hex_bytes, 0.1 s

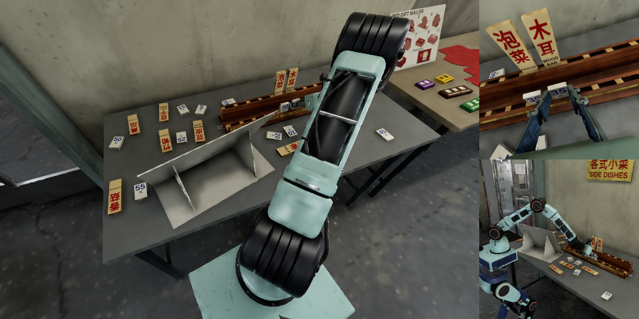R 266 587 765, -28 65 71, 93 0 37, 40. Base. Camera 1460, 0 80 60, 100 0 0

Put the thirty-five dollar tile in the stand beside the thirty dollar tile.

7F77FA805800800800C8F800800800
